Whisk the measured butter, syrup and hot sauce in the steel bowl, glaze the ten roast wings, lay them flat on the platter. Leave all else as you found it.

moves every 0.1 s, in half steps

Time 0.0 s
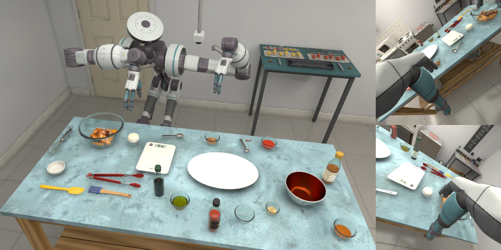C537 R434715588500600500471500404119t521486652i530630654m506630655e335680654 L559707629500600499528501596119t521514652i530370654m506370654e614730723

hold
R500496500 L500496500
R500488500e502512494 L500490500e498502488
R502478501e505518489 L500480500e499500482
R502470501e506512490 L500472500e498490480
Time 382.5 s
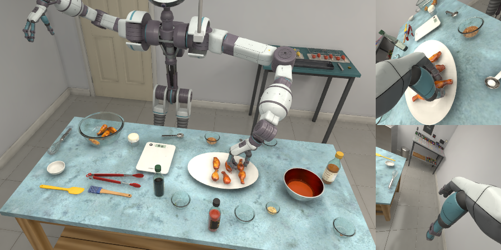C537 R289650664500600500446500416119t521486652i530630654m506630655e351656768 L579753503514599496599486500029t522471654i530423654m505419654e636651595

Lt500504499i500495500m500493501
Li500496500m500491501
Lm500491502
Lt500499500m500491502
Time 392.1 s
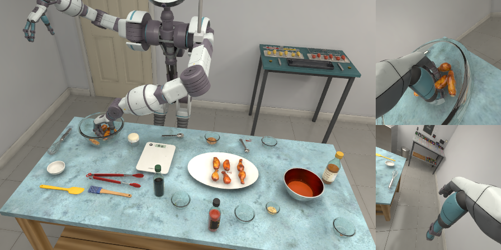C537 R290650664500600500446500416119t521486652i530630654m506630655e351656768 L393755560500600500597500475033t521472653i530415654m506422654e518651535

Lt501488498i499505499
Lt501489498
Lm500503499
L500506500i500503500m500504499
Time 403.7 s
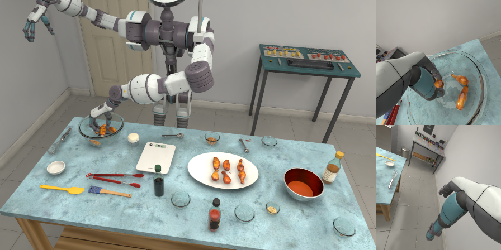C537 R289650664500600500446500416119t521486652i530630654m506630655e351656768 L391736556497600499597504525026t522468654i530423654m505421655e522645534

L510414470
L517426449501500496500
L521448436
L520466439e525462503
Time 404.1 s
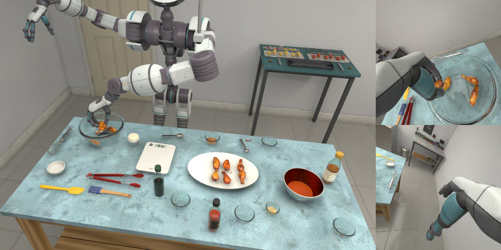C537 R289650664500600500446500416119t521486652i530630654m506630655e351656768 L394722546499600500597502525026t522468654i530423654m505421655e527632535

L512486458e514480502
L505494479
hold
hold
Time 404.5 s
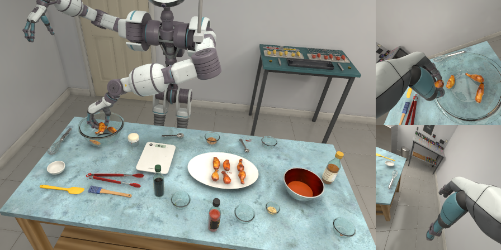C537 R289650664500600500446500416119t521486652i530630654m506630655e351656768 L395721542499600500597501525026t522468654i530423654m505421655e529629535

hold
L533502491500496500500
L568502480500492500500
L604502467500488500500e600494504
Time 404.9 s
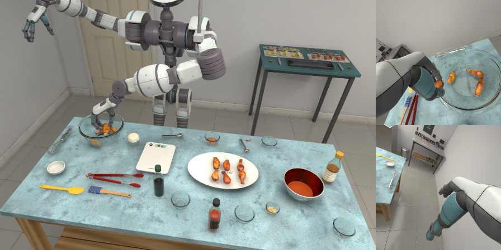C537 R289651664500600500446500416119t521486652i530630654m506630655e351656768 L403722540499600500596501529026t522468654i530423654m505421655e535630535

L622500463500486500500e613490512
L632500459500484500500e624492519
L630500462500484498500e627498527
L630504462500484498500t500491498i500505499e624500531
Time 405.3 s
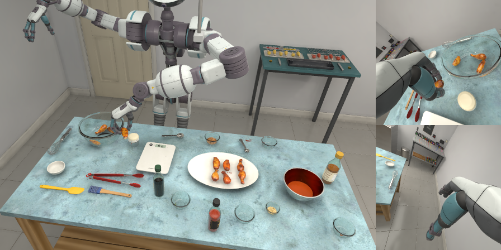C537 R290650664500600500446500416119t521486652i530630654m506630655e351656768 L430722532499600499592502539026t522468654i530423654m505421655e560629538

L630502460500484498500t500490498m501505499e623498539
L632502459502484498500t500489497i500506498m501505498e619498544
L632500459502484498500e616496550
L630500460500484500500e611498557
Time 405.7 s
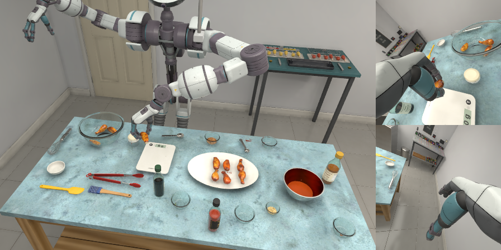C537 R290650664500600500446500416119t521486652i530630654m506630655e351656768 L456722523499600499587501549025t521468653i530423654m506421655e584629547

L630500460500484500500t501491498i500504499e608500564
L629500458500484498500t501492498e602502566
L632504459502484498500m500504499e595506570
L630502460500484498500t500491499e591506572
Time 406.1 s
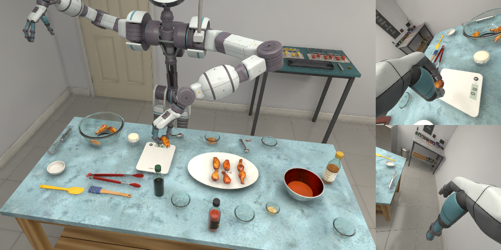C537 R289650664500600500446500416119t521486652i530630654m506630655e351656768 L483722515499600499581502558026t522468653i530423654m506421655e606630561

L629500458500484498500t500492499e585506575
L630504462500484498500t500491499e575512574
L629500458500484498500t500492498e576518578
L629500458500484498500t500491498m500505498e570534579
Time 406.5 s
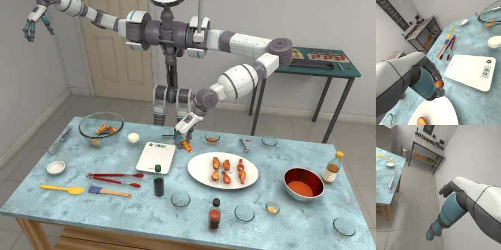C537 R290650664500600500446500416119t521486652i530630654m506630655e351656768 L509722507499600499574502567026t522468653i530423654m506421655e622632576

L632506459502484498500t500492498m500504498e563538576
L631498457500484500500t501491498m500505498e555524575
L632502459500484500500t500492498m500504498e546516568
L629500458498484498500e539516563
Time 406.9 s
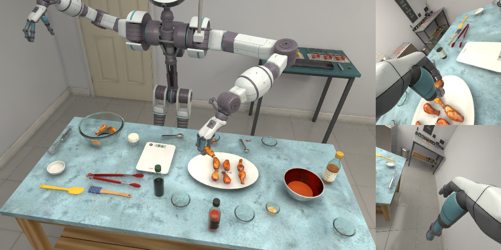C537 R290650664500600500446500416119t521486652i530630654m506630655e351656768 L536723499499600499566502575026t522468653i530423654m506421655e634638591

L630502460500484498500e532516556
L630502460500482498500t501491498e527514551
L631502457500482498500t501490498i499505499m500505499
L631504457500484498500t501489498i499506499
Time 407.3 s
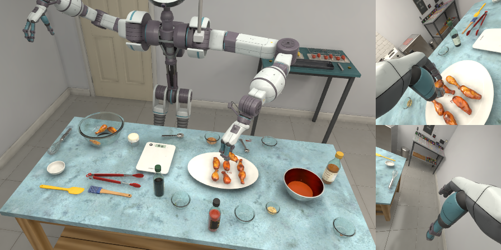C537 R289650664500600500446500416119t521486652i530630654m506630655e351656768 L563723491500600499557501582026t522468653i530422655m506421655e640641602

L631502457500484498500
L632506459500484498500i500506498
L630508460500484498500
L629510458498484498500
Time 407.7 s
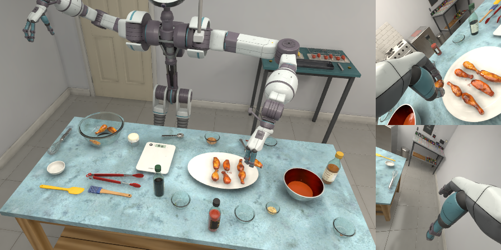C537 R290650664500600500446500416119t521486652i530630654m506630655e351656768 L589724482500600499548501588025t522468653i530423654m506421655e642644608

L629512458498484498500e500498500
L631514457500484498500e497494494
L631514457500484498500e494496487
L630522460500484498500e491502479
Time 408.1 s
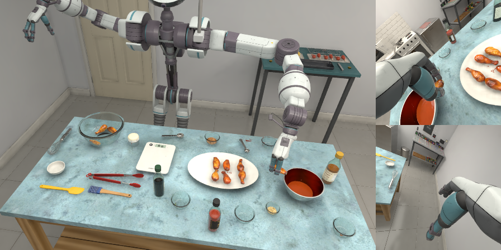C537 R289651664500600500446500416119t521486652i530630654m506630655e351656768 L616728474500600499538501593025t522468653i530423654m506421655e642643606

L630518460498482498500e488498473
L620524461498484498500e483500466
L606536467500486498500
L570562478499492496500
